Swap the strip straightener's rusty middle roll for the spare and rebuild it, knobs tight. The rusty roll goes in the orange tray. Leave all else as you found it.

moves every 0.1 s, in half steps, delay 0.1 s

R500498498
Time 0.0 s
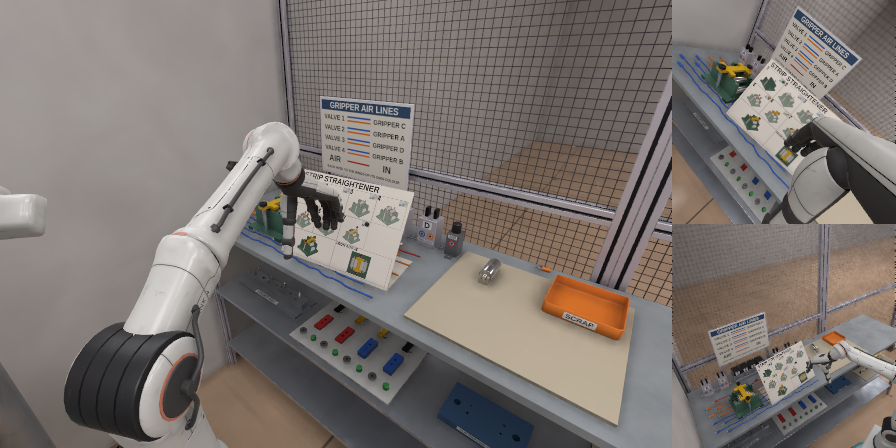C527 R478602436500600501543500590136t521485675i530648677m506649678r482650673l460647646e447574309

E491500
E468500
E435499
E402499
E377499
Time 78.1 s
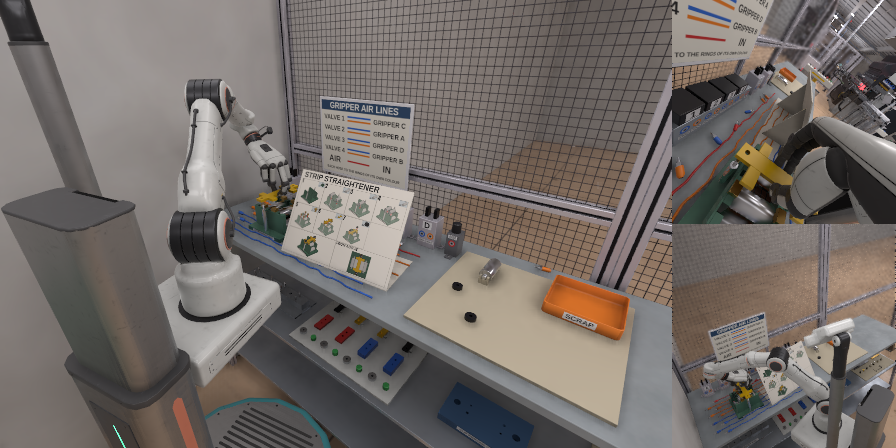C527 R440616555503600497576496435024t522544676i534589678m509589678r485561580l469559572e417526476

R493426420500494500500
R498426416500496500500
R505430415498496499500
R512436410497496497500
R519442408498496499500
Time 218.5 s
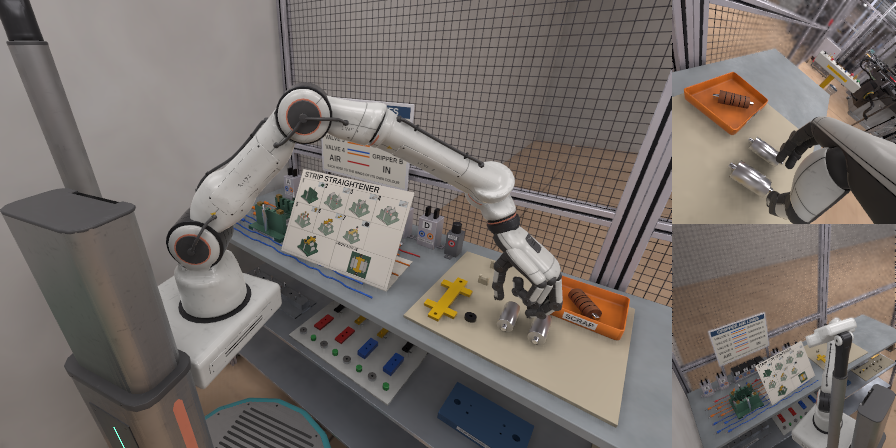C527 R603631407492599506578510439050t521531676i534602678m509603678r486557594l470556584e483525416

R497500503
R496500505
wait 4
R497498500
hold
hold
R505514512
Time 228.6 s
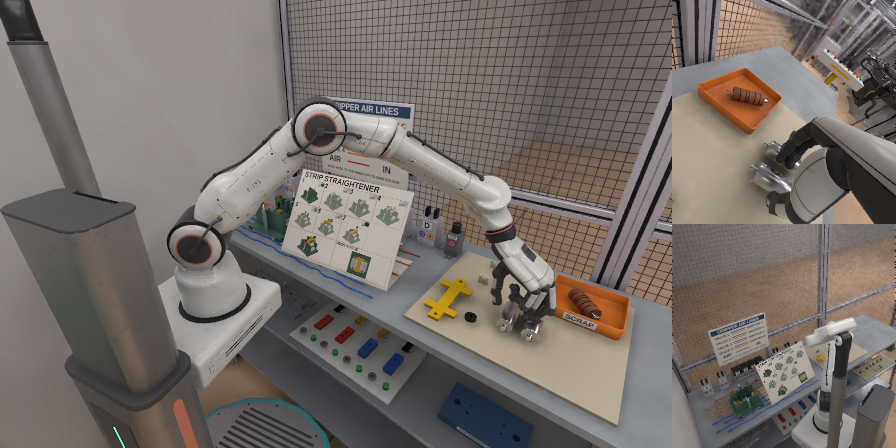C527 R608642415492600506578510438050t521531677i534602678m509602678r486557594l470556585e489532420

R520490483
R519494482
R519496482
R519496484
R519500484
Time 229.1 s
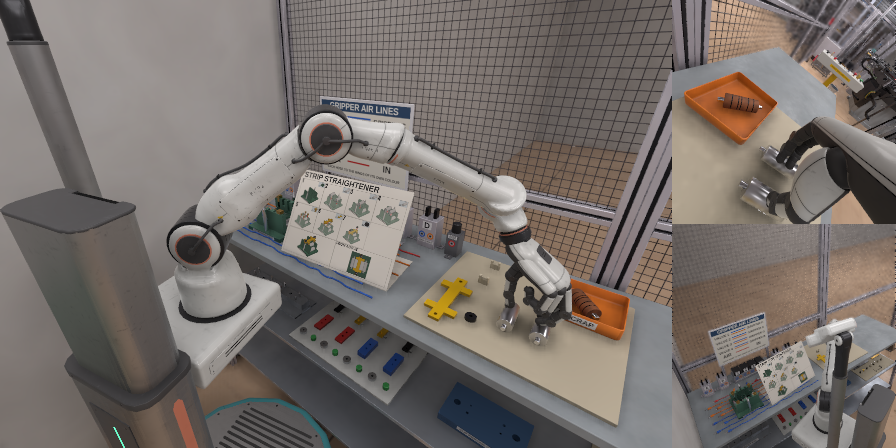C527 R613640410492599506578510438050t521531677i534601678m509602678r486557594l470556585e493536418

R519500484
R517504483i500502500
R516504485i501503500
R513506488i501504500
R508508491
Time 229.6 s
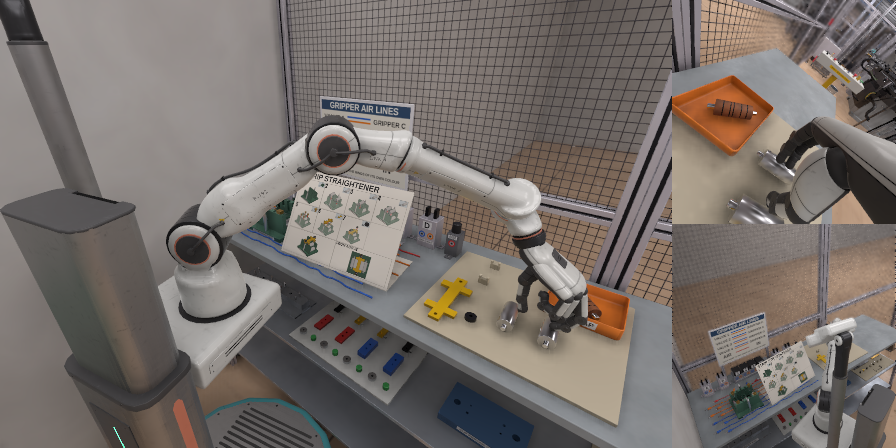C527 R619640406493600506578510438049t521531677i533600677m509602678r486557594l470556585e496541416

R505508494
R503508497i500502501
Rm501500501
Ri500499500
hold
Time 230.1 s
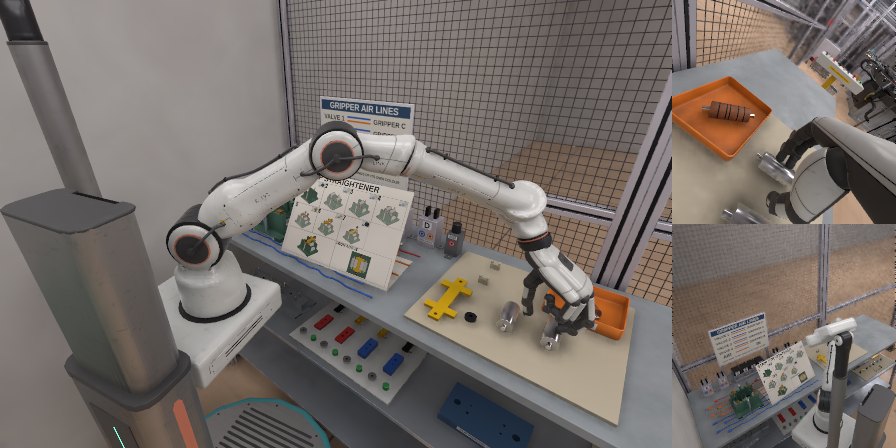C527 R621641404493600506578509438051t521531677i534604678m509603677r486557594l470556585e498543416

Ri500498500
R495502503
R495488503m500499501
R492472503
R475464505
R454468508
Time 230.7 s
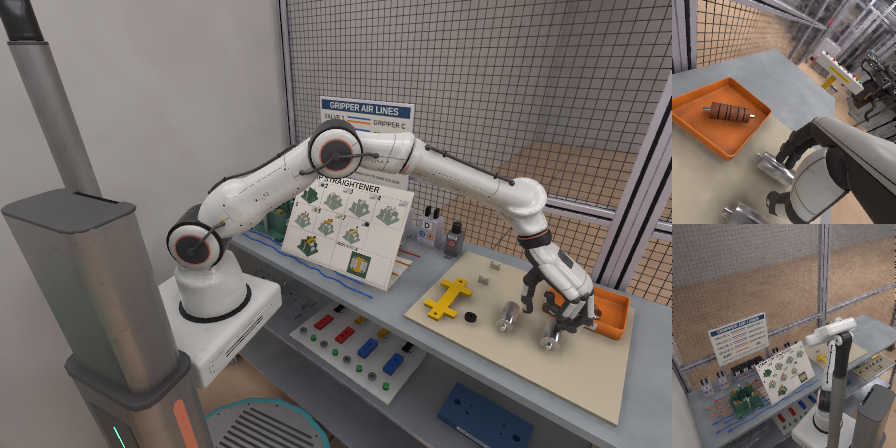C527 R621638405493600506578509438050t521531677i534602678m509602678r486557594l470556585e497542416

R440474511500498500500
R434480512
R441484510
R452488509500498503500
R472494505
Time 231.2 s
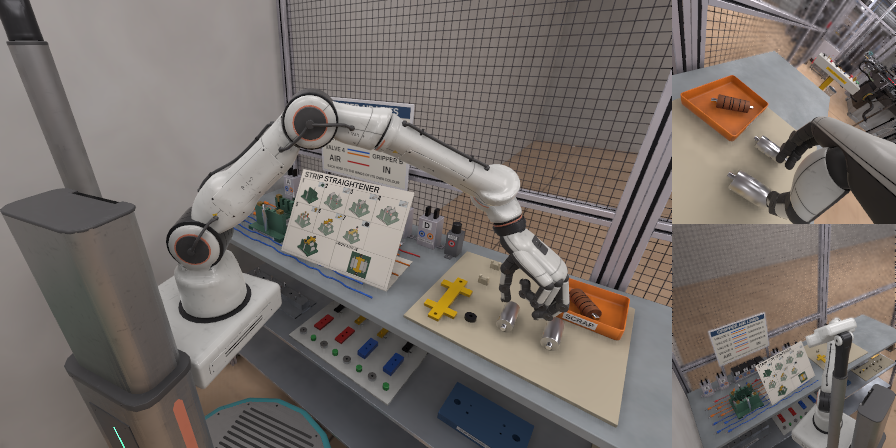C527 R606632407494600506579509439050t521531677i534602678m509602678r486557594l470556585e485527417

hold
hold
hold
hold
hold
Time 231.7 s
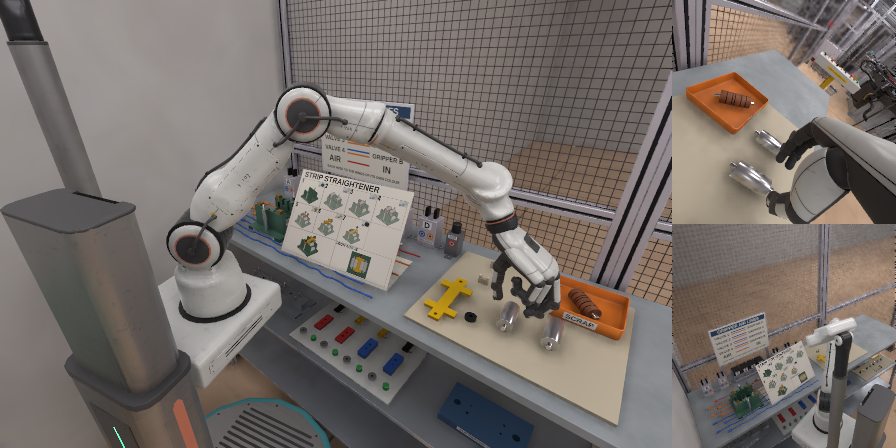C527 R603632408492600506579510439050t521531677i534602678m509602678r486557594l470556585e483525417

hold
R505514512
R512530526500498500500
R515540532
R513538527501498498500
R509540521501498498500
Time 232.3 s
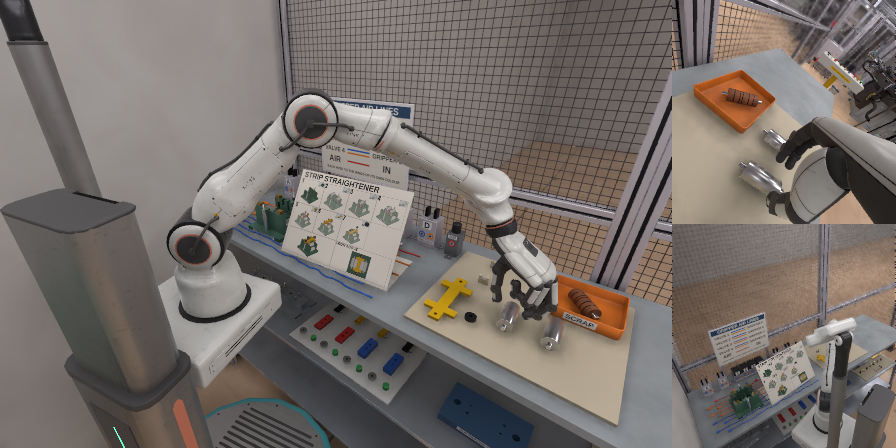C527 R605637412491599506579510440050t521531677i534602678m509602678r486557594l470556585e486529418

R504540514
R501536508
R496530505
R496516502
R497504500
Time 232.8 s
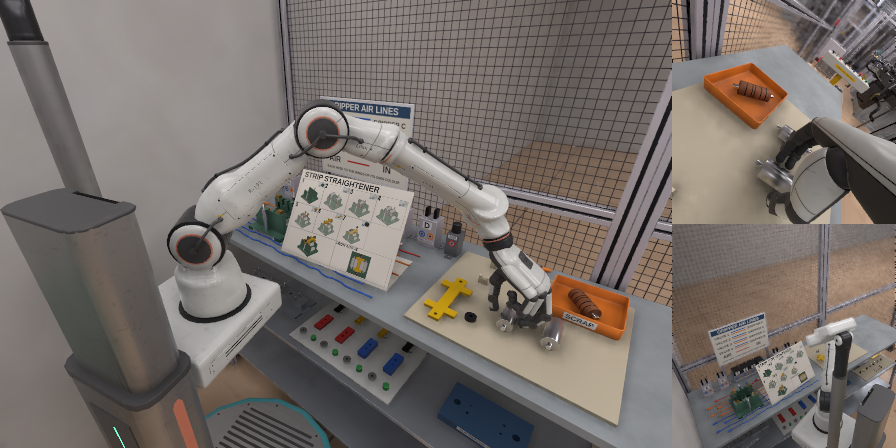C527 R607648416492599506580510441050t521531677i534602678m509602678r486557594l470556585e491533420

hold
hold
Rt500505500i500494500m500494500
hold
Rt500505500i500493500m500494500
Rt500505500i500493500m500494500
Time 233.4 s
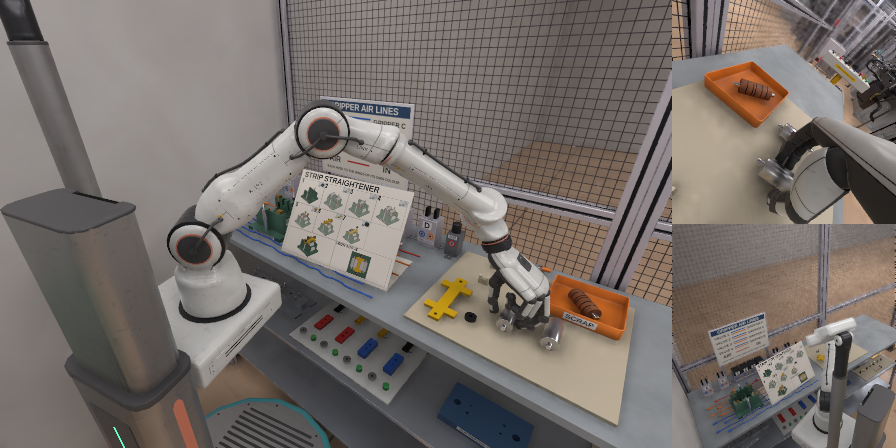C527 R607649416492599506580510441042t521534677i534597678m509597679r486557594l470556585e491534420

Rt500504500i500498500m500499500
Rt500505500m500499499
Rt500508498i499493498m499494498r500500499l500500499
Rt502524492i498483495m499484494r500500496l500500497
Rt504540485i496475492m499476491l501500496
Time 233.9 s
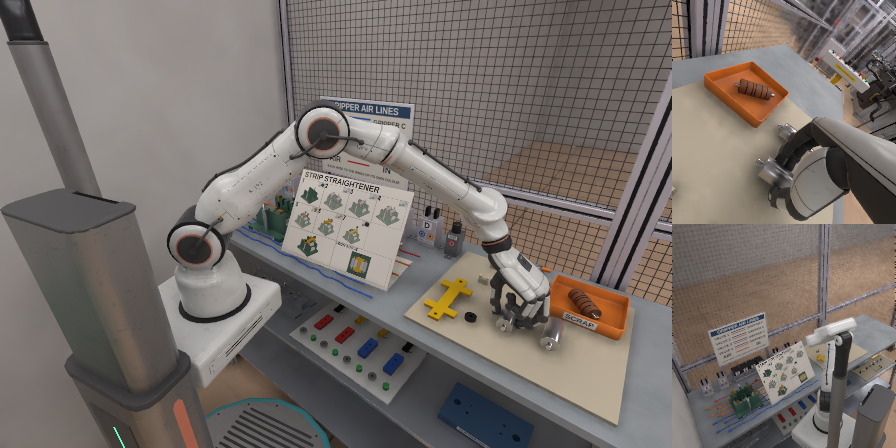C527 R607649416492599506580510441035t521539677i534595679m509595678r486557594l470556585e491534420

Rt505545481i496474491m499476489r500500496l501501496
Rt505545482r500500496l501501496
Rr500500496
Rr500500496l501501497
Rr499501496l500501497
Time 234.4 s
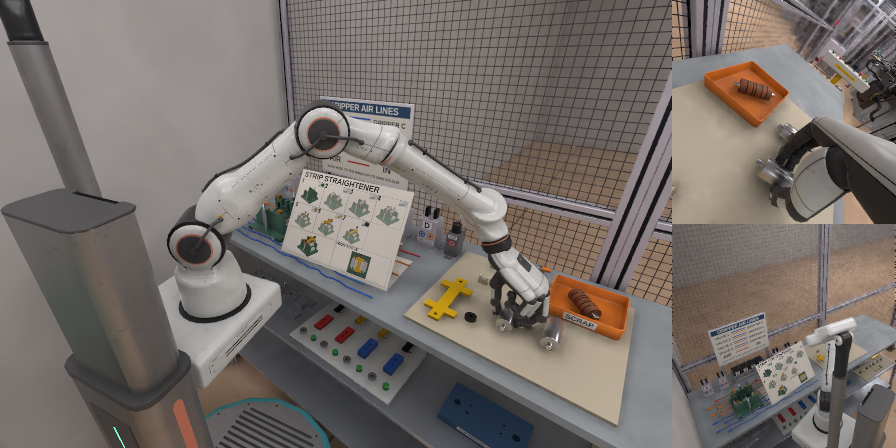C527 R607649416492599506580510441031t521540676i534592678m509592678r486557587l470557579e491534420

hold
R498480499r499501496l500501497
R503450497
R493424499m499477490r500501497l500501497
R470414504
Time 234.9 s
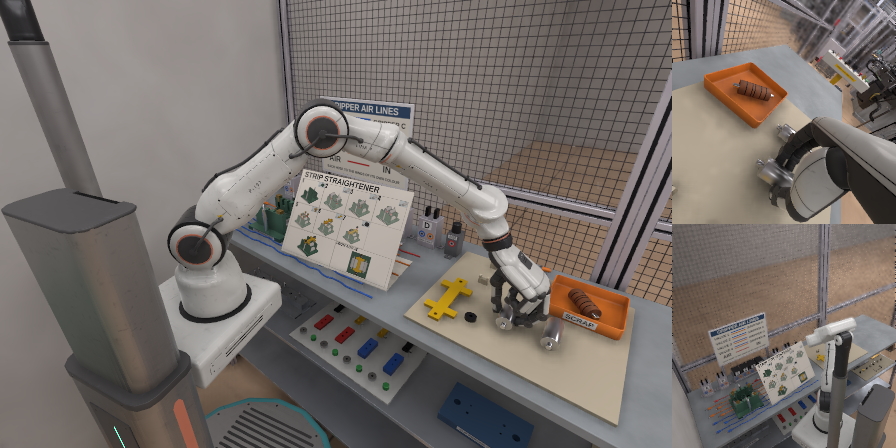C527 R607646416492599506580510441031t521540676i534592678m509592678r486558582l469558574e490532420

R441430513r500502498l500501498
R412450522
R396466529
R393468532r499502499
R396470534
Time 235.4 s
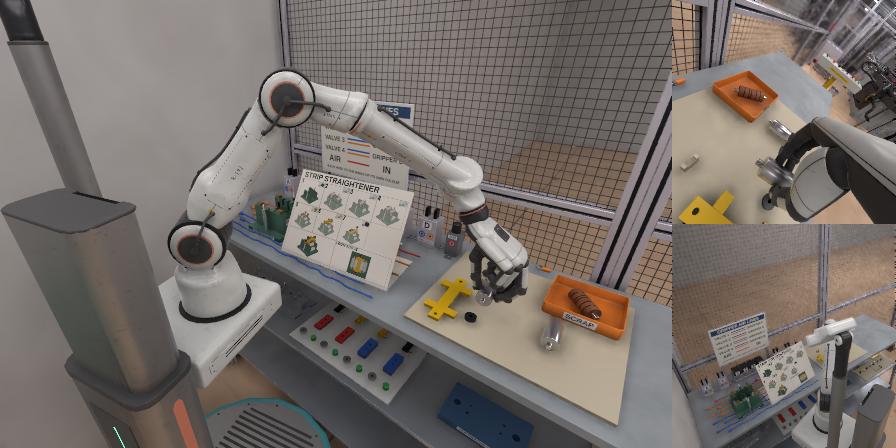C527 R589631420493600506580509441031t521540676i534592678m510593678r486560580l469559572e472517421

R396470537
R397472543
R398472544
R400472548
R403472551
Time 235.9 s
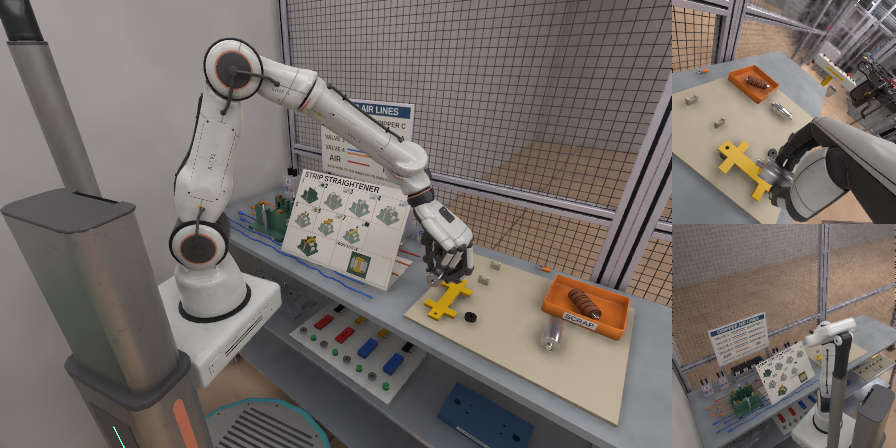C527 R561624431494600506580509441031t521540676i534592678m510593678r485561579l469560572e449505421

R405474555
R406476556
R408476560
R408476563
R411476563
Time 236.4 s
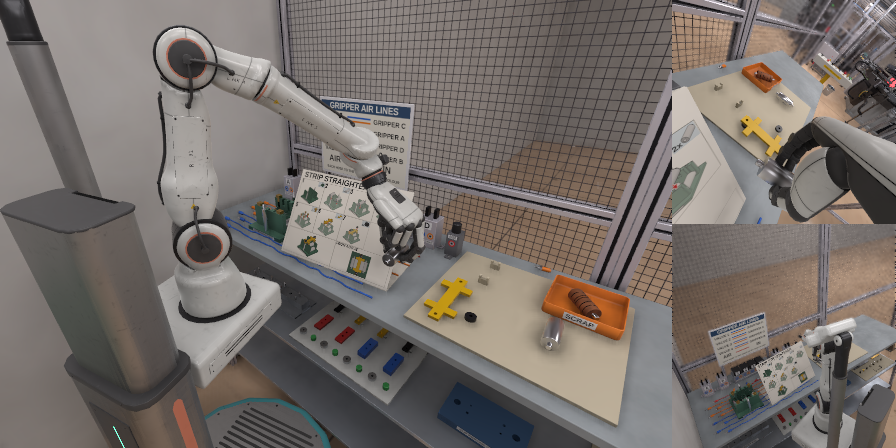C527 R535618446494600506580508440031t521540676i534592678m510593678r485561579l469560572e429501418

R411476566
R411478566
R411478566
R411478566
R412478564
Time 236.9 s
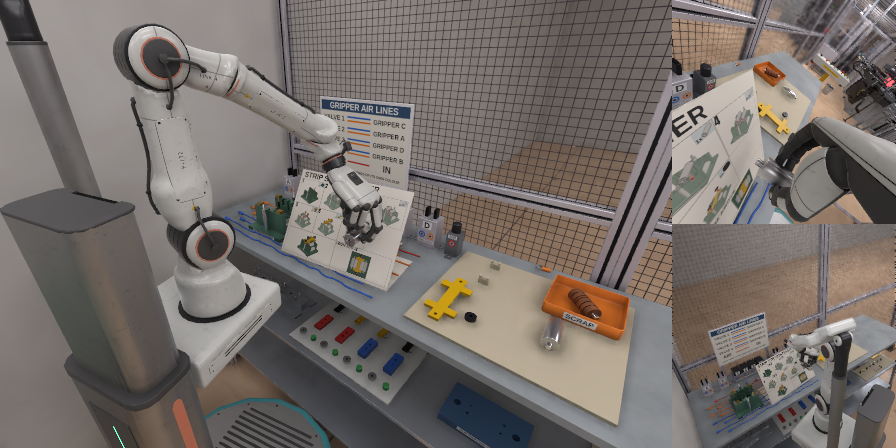C527 R510613464494600506580508440031t521540676i534592678m510593678r485561579l469560572e419501411

R410480565
R410478565
R411478566
R411478566
R411480566
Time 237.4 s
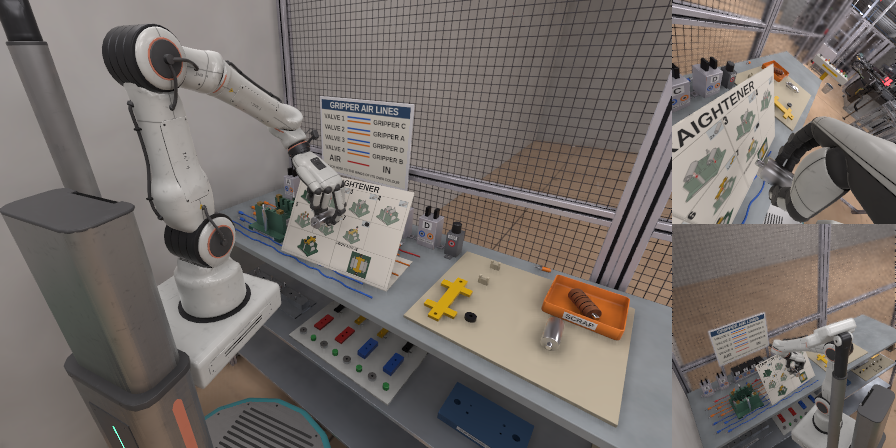C527 R486608481494600506580508440031t521540676i534592678m510593678r485561579l469560572e419501408

R411480566
R413484567500500503500
R414486571
R420490577
R425492580
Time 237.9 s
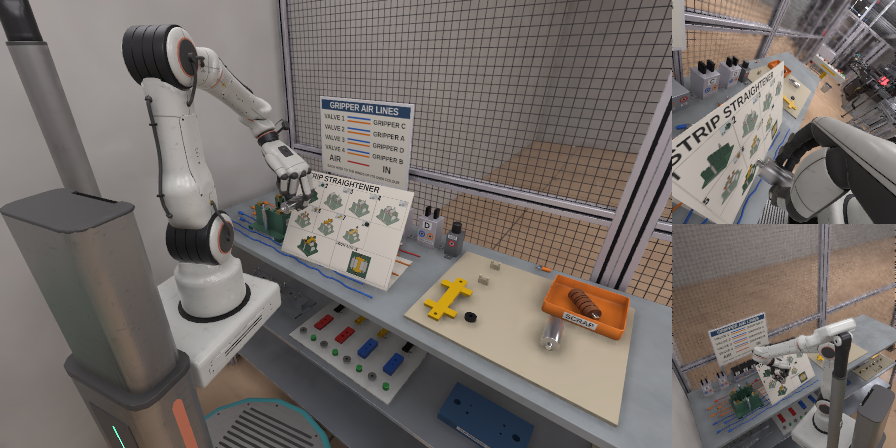C527 R462605500494600505580508440031t521540676i534592678m510593678r485561579l469560572e423501417

R431498586
R437506594502502504500
R446512596
R454516598502502504500
R463520600503504503500
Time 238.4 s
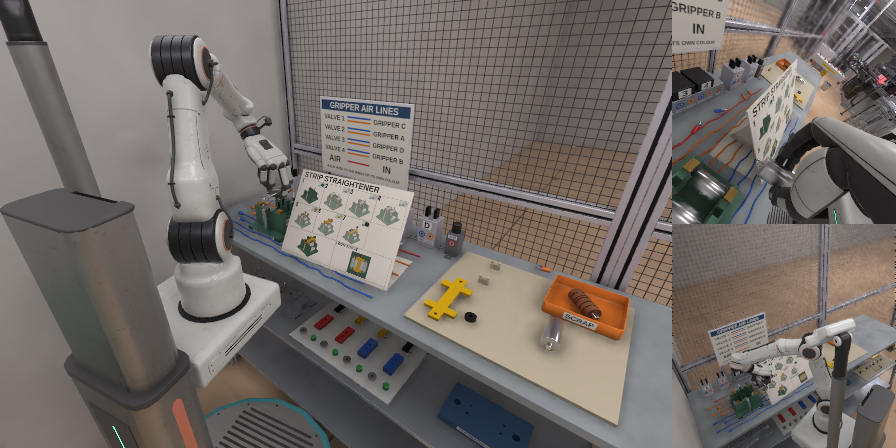C527 R443606524494600505579508439031t521540676i534592678m510593678r485561579l469560572e421505440

R472526603503504503500
R479530604503504503500
R486532602
R491528590506502502500
R495522570506502502500
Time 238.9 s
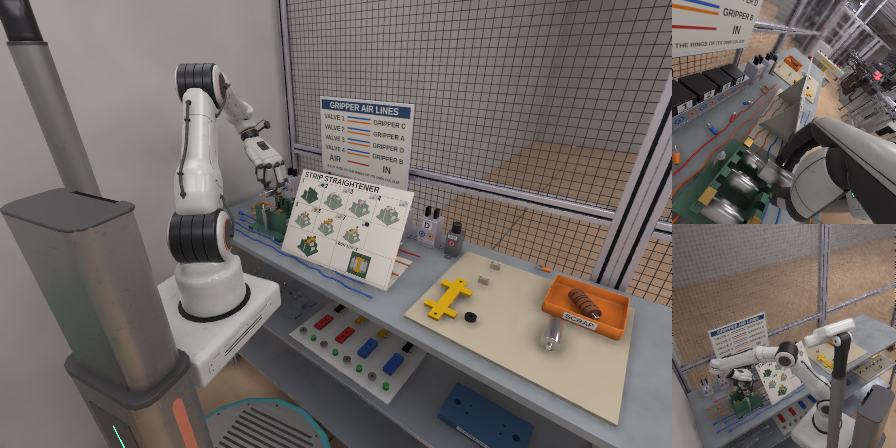C527 R435615552493600504576508436031t521540676i534592678m510593678r485561579l469560572e418519468

R499512544504502501500
R500502518
hold
hold
hold
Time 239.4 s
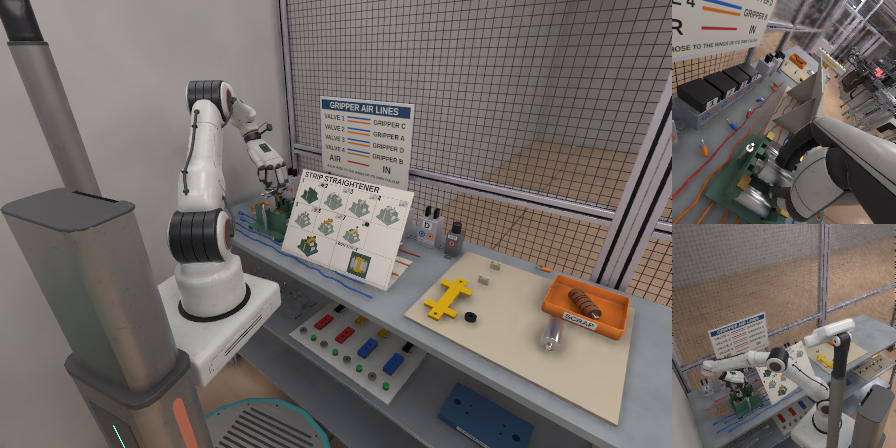C527 R434619563493600506575509435031t521540676i534592678m510593678r485561579l469560572e417527477

hold
hold
R505494497
hold
hold
hold
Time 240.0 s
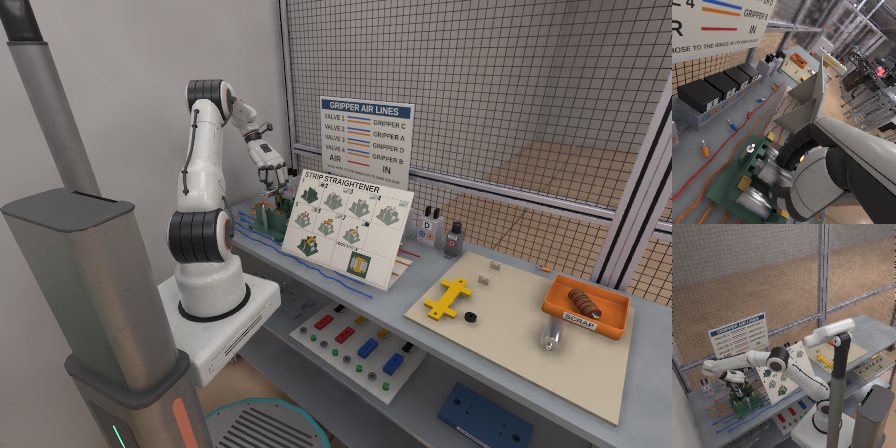C527 R435619563493600506576510435031t521540676i534592678m510593678r485561579l469560572e418527477

hold
hold
Rt506545482
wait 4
R501492496
hold
hold
R501494496
hold
R501494496
R501504496497500503500
R504514495493500508500
R505518497491498508500
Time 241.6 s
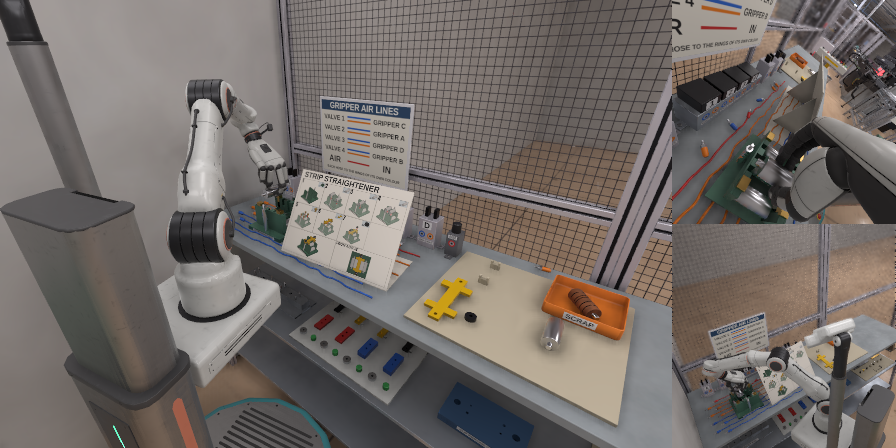C527 R435620563492600506575510435031t522540676i534592678m510593678r485561579l469560572e418527477

R504516495491498508500
R503514497493500508500
R504508498495500506500
R503506497496498505500
R501506498
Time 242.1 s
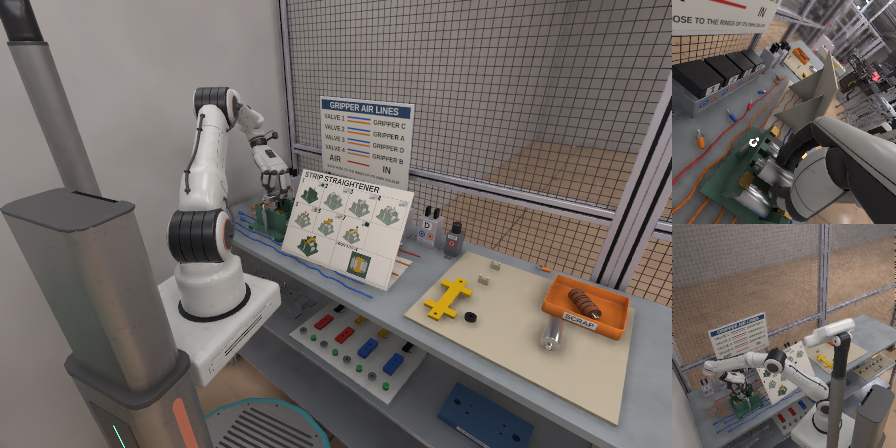C527 R435625562485599497575510435031t522540676i534592678m510592678r485561579l469560572e420532482

R504500501501500498500
R509496505504500498500
R504500501508502494500
R501504496512502489500
R498506493514500491500
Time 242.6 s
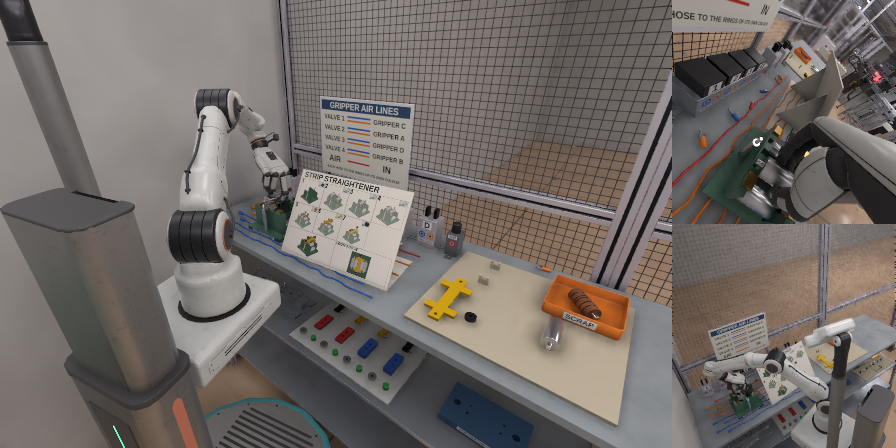C527 R436628563486599499575510435031t521540676i534592678m510593678r485561579l469560572e420532482

R498502493512500492500
R500498494
hold
hold
R501510496
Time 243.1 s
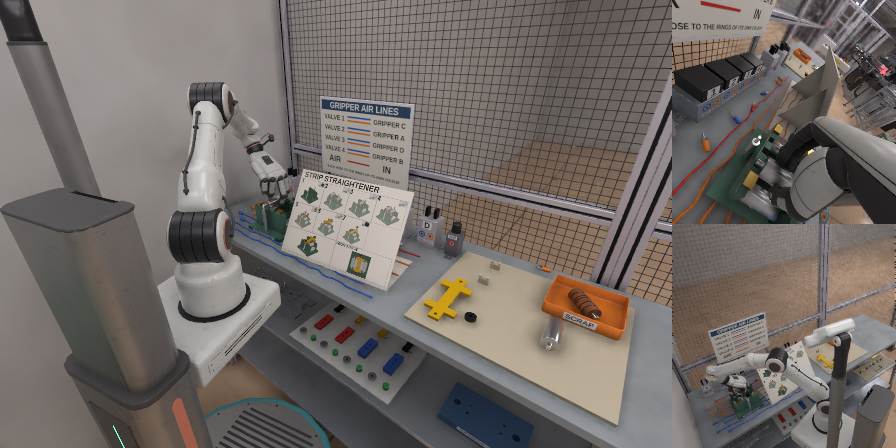C527 R435630563492599507576510435031t521540676i534592678m510593678r485561579l469560572e418528478

R501528496
R501532496
R501522496
R501506496
R500496497
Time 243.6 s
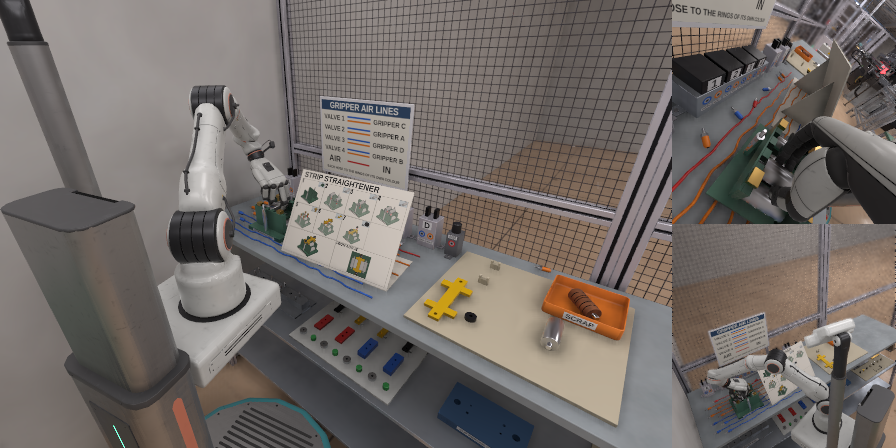C527 R435637563492599507576510435031t522540676i534592678m510593678r485561579l469560572e418530480

R500494497
hold
R501498496t504535488i498481495m498482493
Rt501512497i499494499m499494498
Rt500499500i500501500m500501500
Rt500499500m501501500
Rt500499500i500502500m501502500
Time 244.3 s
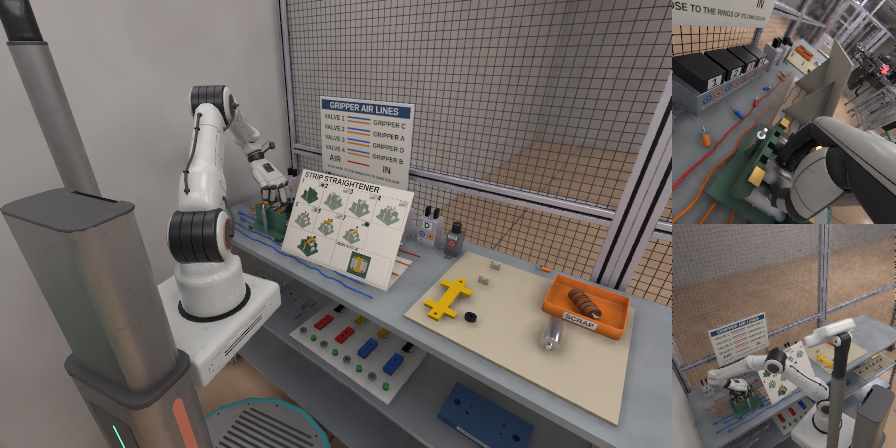C527 R435637562492599507576511436034t522538677i534594679m509594678r485561579l469560572e418530480

Rt500499500i500502500m500502500
Rt500497500i500504500m500503500
Ri500503500
Ri500501500
Rt500500499r501498506l500498505
Rt500501500m499500500r501498505
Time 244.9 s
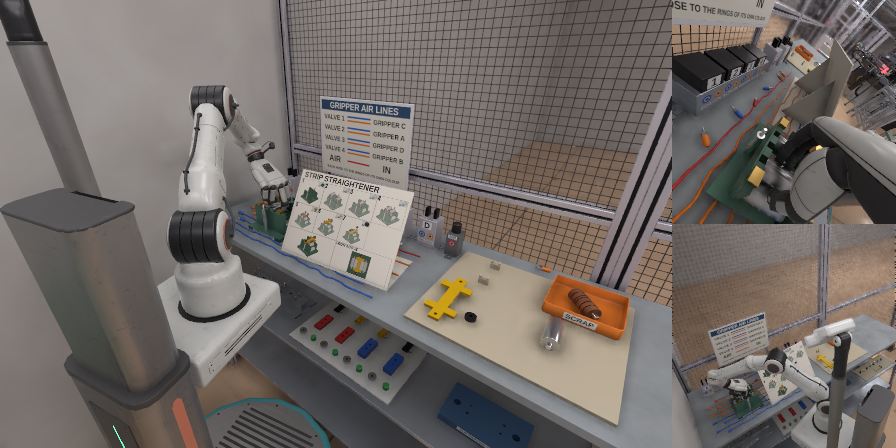C527 R435637562492599507576510436042t522535677i534598679m510597679r485561579l469559572e418530480

Rm499499499r501497510l500497508
Rl500500505
R501492498t500497500i499503499m500503499r499500505l501501504
R501468498t500495500i499505499m500506500r499500503l501500502
R501440498r500500503l501500502
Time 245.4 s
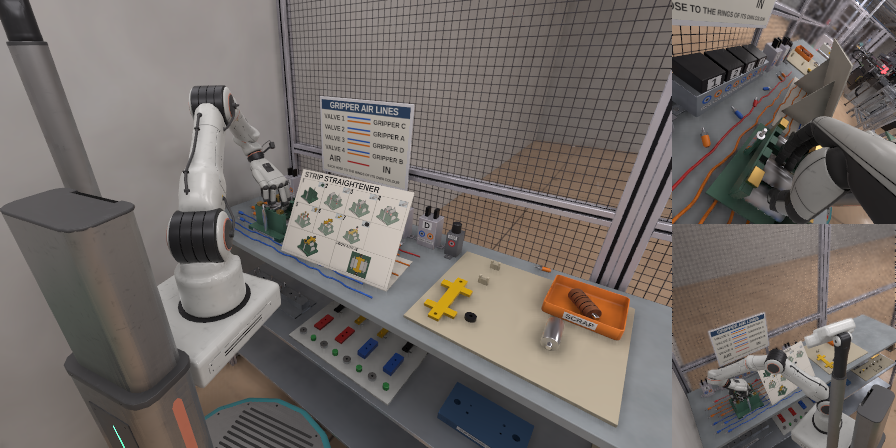C527 R435636562492599507576510435043t522534677i534598678m509598677r486558590l469558581e418530480

R500422497r500500503
R502420491498500499500r500500502l500499502
R509426465
R518436436500502500500
R528446413l501499501
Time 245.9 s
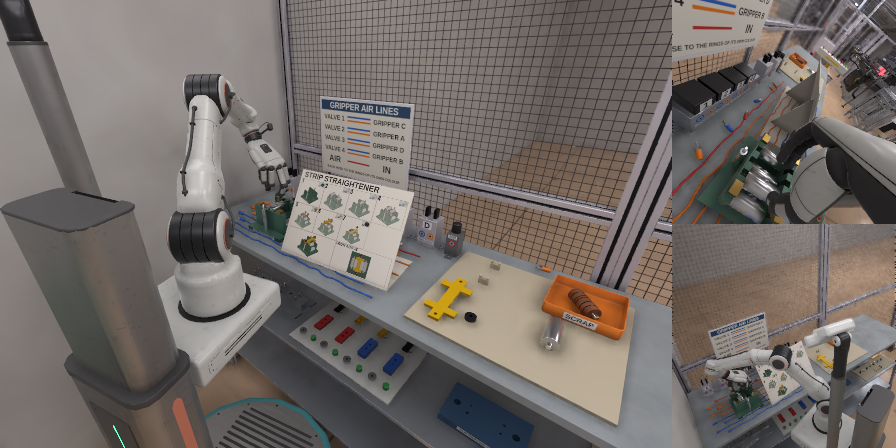C527 R436617558492599507576510435050t522531677i533602678m509602678r486557593l469556584e418523473

R534456403
R542466399
R548470402
R557476404
R564482405
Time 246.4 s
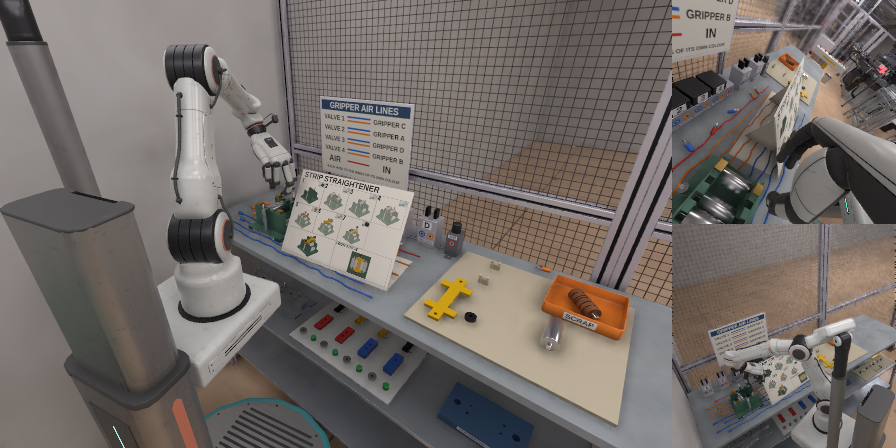C527 R447606532492599509575512435050t522531677i533602678m509602678r486557593l470555584e422508449

R570490407
R573496413
R579502418
R584506422
R588510426
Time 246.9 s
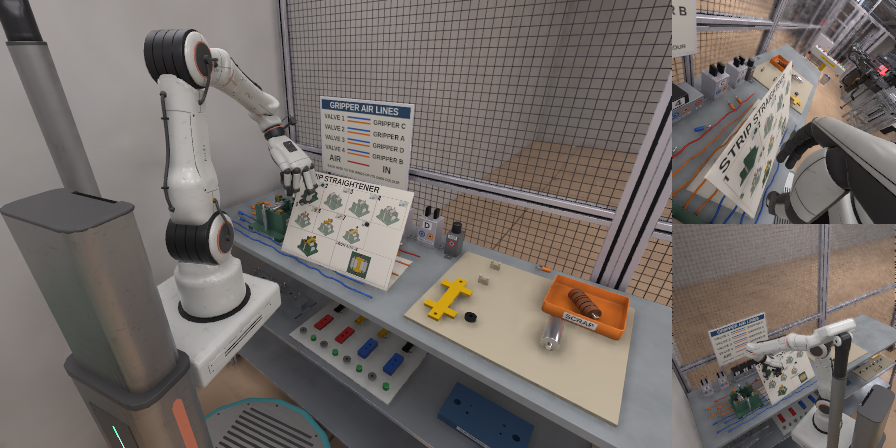C527 R467605509491599508575512435050t522531677i533602678m509602678r486557594l470555584e425502428

R590514430
R590518433
R590520435497500497500
R590520435
R592520434
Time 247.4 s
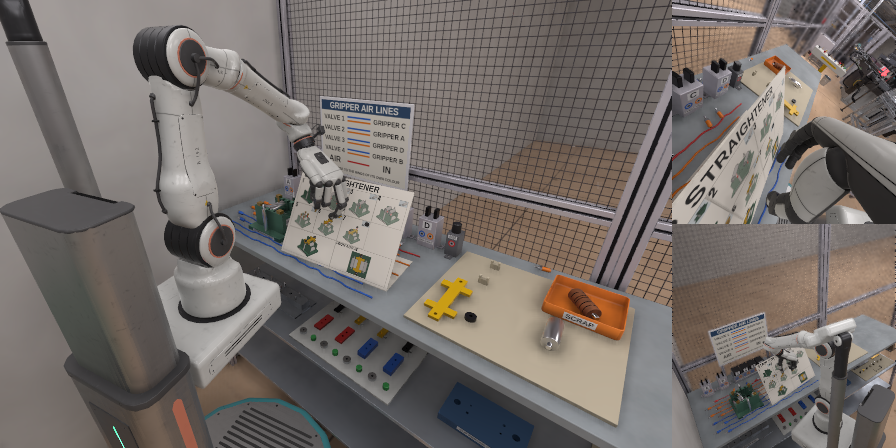C527 R491609491491599507576512436050t522531677i533602678m509602678r486557594l470555584e425501420

R590518435
R590518435
R589518434
R589518434498500496500
R590516433
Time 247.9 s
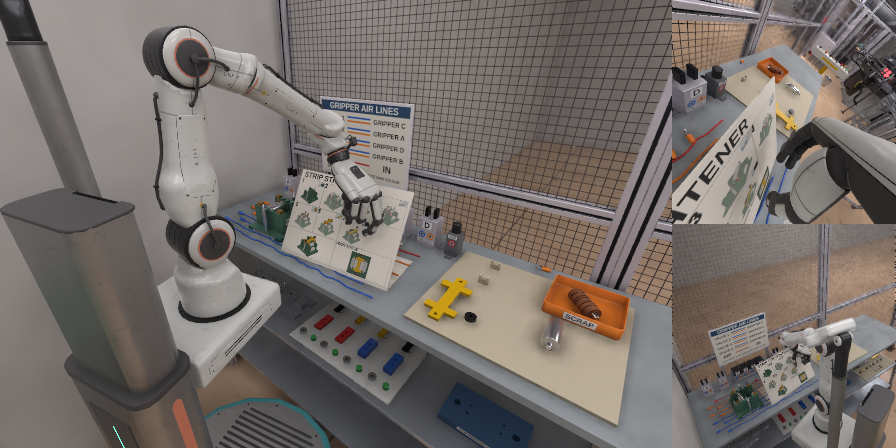C527 R516614473491599507576512436050t522531677i533602678m509602678r486557594l470555584e428501420

R590516433
R587514433
R587514433498500496500
R589514431
R589514431
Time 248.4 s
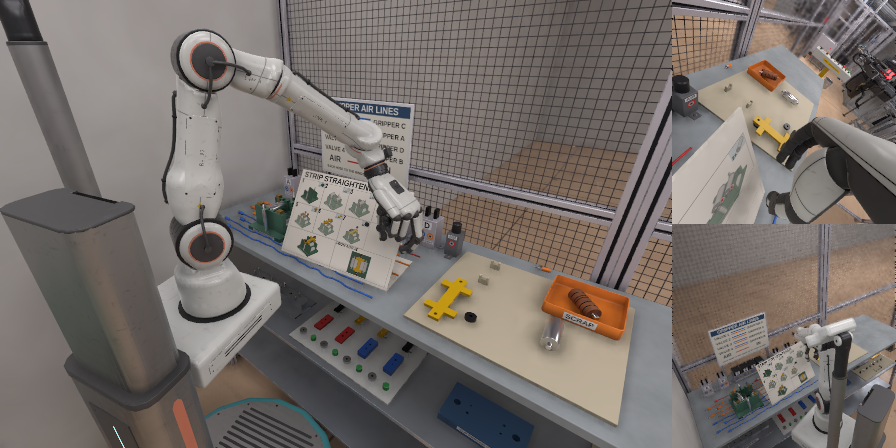C527 R541619455491599507576512436050t522531677i533602678m509602678r486557594l470555584e437503423

R589514431
R587512430
R586512432500498497500
R587512430
R589514429
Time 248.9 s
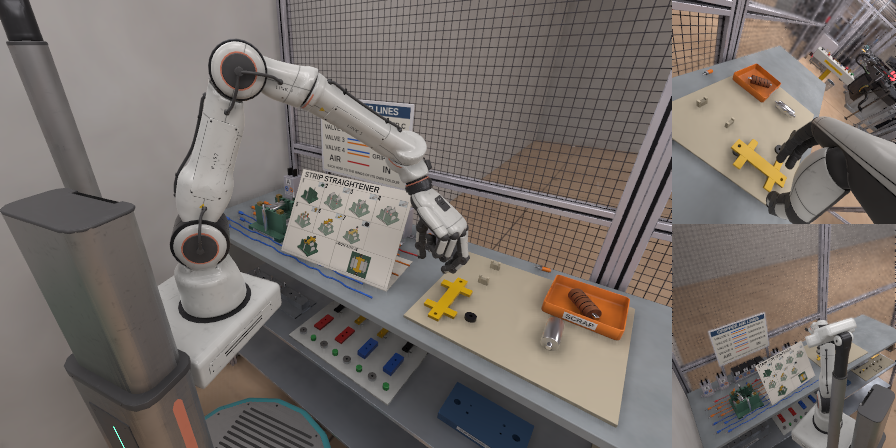C527 R565622437490599507577512437050t522531677i533602678m509602678r486557594l470555584e452507424

R589514431
R587514433
R587512430
R587512430
R587514433
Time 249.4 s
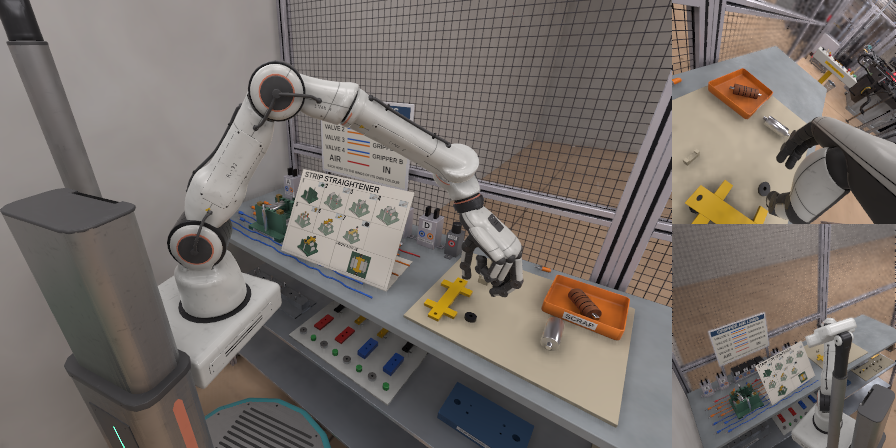C527 R589626418490599507577512437050t522531677i533602678m509602678r486557594l470555584e471515420

R587514433
R589514431
R586514432
R583514435500498494500
R568514446
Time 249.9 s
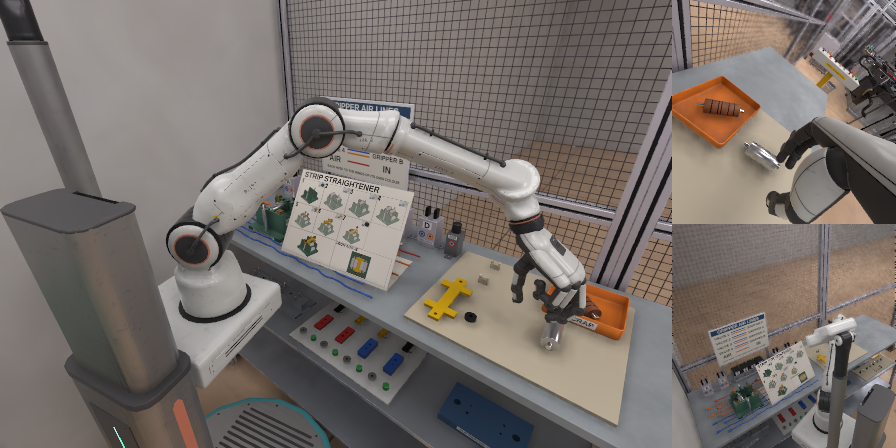C527 R613630399490599507577512437050t522531677i533602678m509602678r486557594l470555584e489532414

R550510461498500496500
R527504478
hold
hold
hold
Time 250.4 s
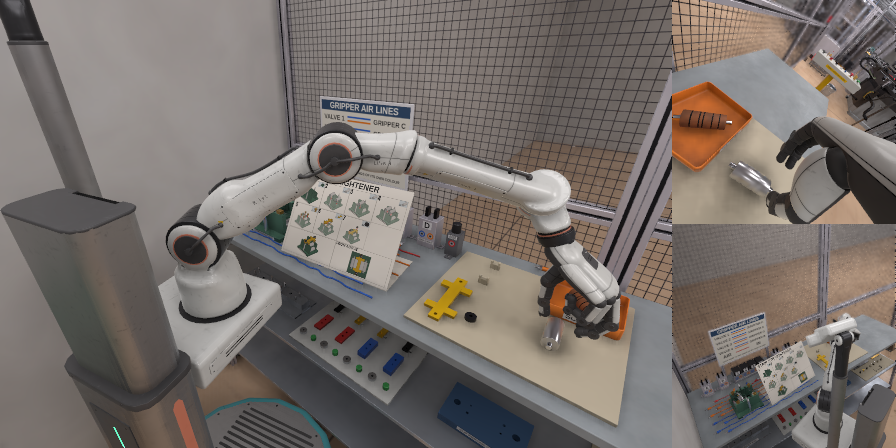C527 R622631392491599507577511438050t522531677i533602678m509602678r486557594l470555584e498543410

hold
hold
R497500503
hold
hold
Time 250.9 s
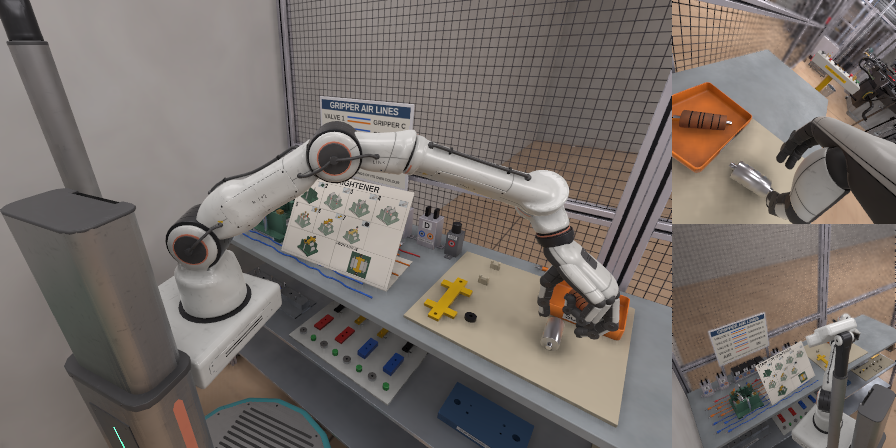C527 R622632393492599506577510437050t522531677i533602678m509602678r486557594l470555584e497542411

R497498500
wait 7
R497496500
hold
hold
hold
R505514512500498500500
R512532523
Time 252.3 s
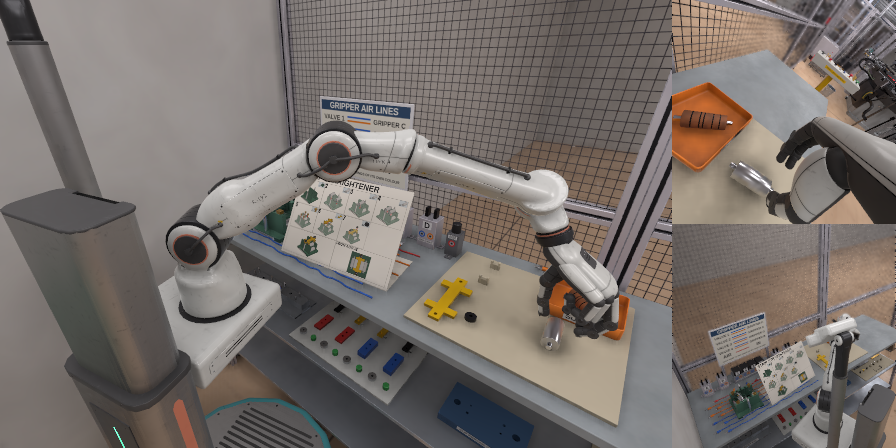C527 R622631393492599506577510437050t522531677i533602678m509602678r486557594l470555584e497542411

R515542529500496500500
R515540529
R509540523
R503540515500498497500
R499536507
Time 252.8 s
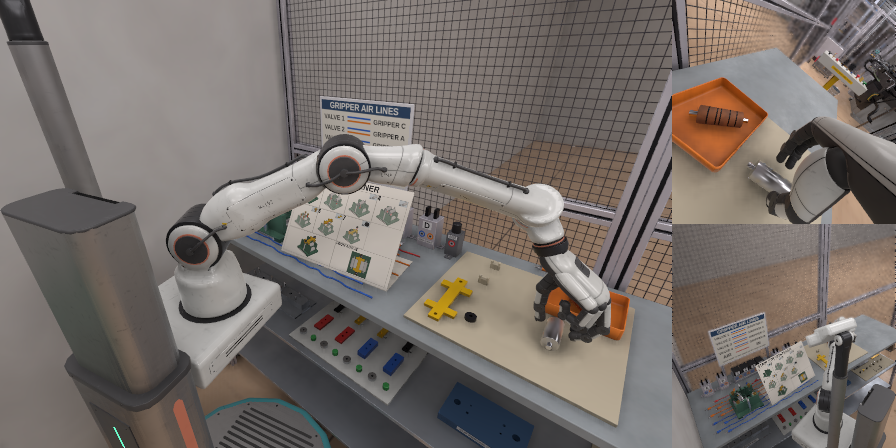C527 R626642400491599506579511439050t522531677i533602678m509602678r486557594l470555584e502550413

R497530503
R497516503
hold
R497498500500500500500
hold
